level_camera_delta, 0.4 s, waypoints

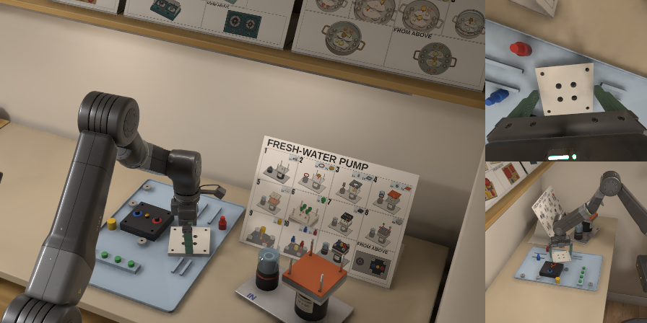R -99 1188 1401, 5 100 -3, 1 -3 -100, 110. Base. Camera 1219, 2 56 83, 100 -4 0

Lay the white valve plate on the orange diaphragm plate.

R500504496502500499500 B500500500
